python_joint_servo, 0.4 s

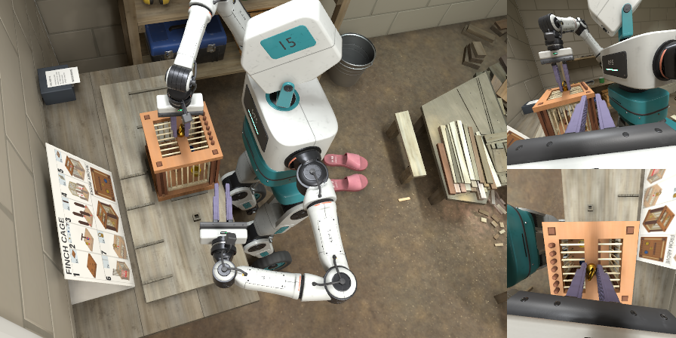R joints 152 12 -127 102 -31 72 158, 368 -50 1119, 1 0 -100, 99 -17 0, 24. L joints 77 85 -82 112 -6 78 86, 303 179 1134, -27 -96 -7, -96 27 -1, 21. Torso joints 361. Base. Camera 542 706 2328, -26 -41 -87, -94 32 12
right.servo_j([2.656, 0.217, -2.211, 1.774, -0.540, 1.264, 2.755])
right.gripper.move(0.024)
left.servo_j([1.342, 1.475, -1.435, 1.957, -0.110, 1.359, 1.499])
left.gripper.move(0.021)
torso.move(0.361)
base.move(0.000, 0.000, 0.000)

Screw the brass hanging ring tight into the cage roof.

right.servo_j([2.655, 0.217, -2.211, 1.773, -0.541, 1.265, 2.752])
right.gripper.move(0.049)
